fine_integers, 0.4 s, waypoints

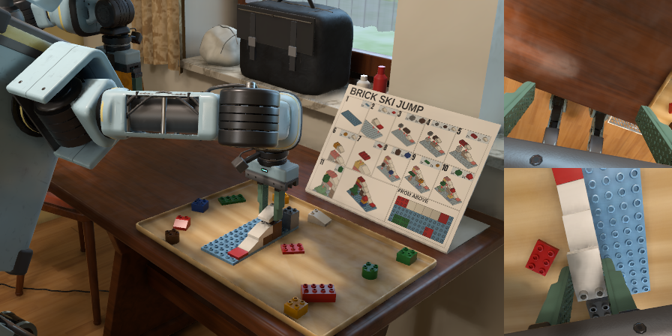R 430 -437 75, 0 0 -100, 7 100 0, 31. L 431 31 245, 0 0 -100, 0 -100 0, 110. Base. Camera -591 -1144 711, 74 55 -39, 60 -80 2
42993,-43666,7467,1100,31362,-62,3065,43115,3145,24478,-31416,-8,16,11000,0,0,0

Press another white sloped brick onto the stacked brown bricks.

42967,-43633,7200,1152,31320,-23,47,43096,3143,24499,-31419,-8,10,11000,6,-3,0
